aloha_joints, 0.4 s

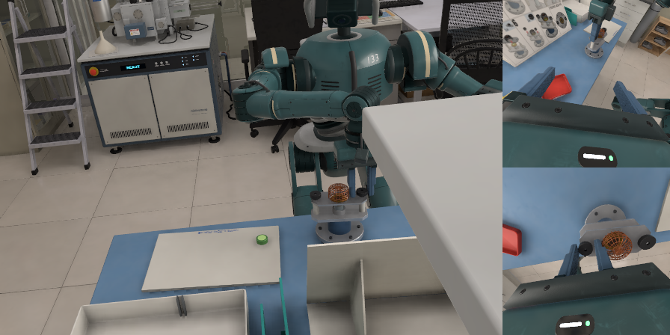R joints 99 17 -87 68 -84 99 53, 546 -79 117, -1 1 -100, -1 -100 -1, 30. L joints 41 47 -5 110 -78 85 -29, 463 206 205, 32 -83 -46, -94 -34 -4, 110. Torso joints 315. Camera 1476 -317 719, -88 0 -48, 6 99 -10
[0.718, 0.815, -0.080, 1.913, -1.367, 1.485, -0.505, 1.00, 1.725, 0.297, -1.510, 1.190, -1.464, 1.721, 0.917, 0.27, 0.315]

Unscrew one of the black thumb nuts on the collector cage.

[0.718, 0.815, -0.079, 1.912, -1.367, 1.485, -0.505, 1.00, 1.735, 0.297, -1.531, 1.190, -1.449, 1.709, 1.719, 0.18, 0.315]
